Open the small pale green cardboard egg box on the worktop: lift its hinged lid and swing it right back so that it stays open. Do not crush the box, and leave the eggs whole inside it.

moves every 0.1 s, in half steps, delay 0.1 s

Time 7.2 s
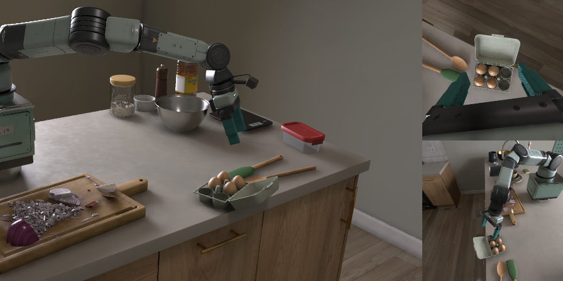C521 R533640625537592492479500402094e434571608

hold
hold
hold
hold
hold
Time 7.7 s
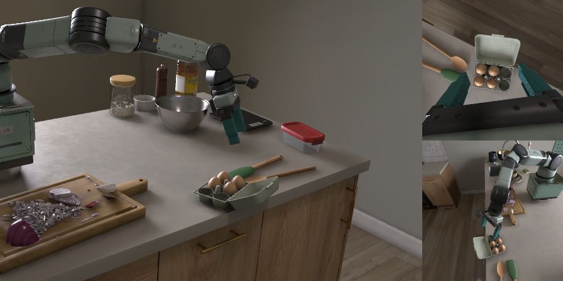C521 R533640625537593492479500402094e434571608

hold
hold
hold
hold
hold
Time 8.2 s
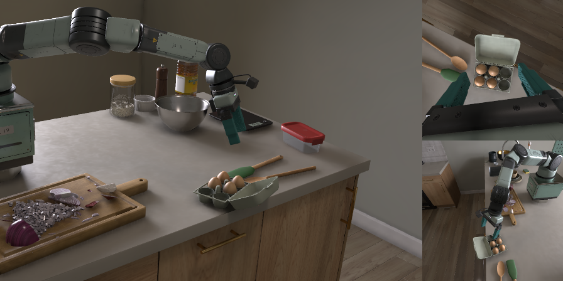C521 R533640625537593492479500402094e434571608

done
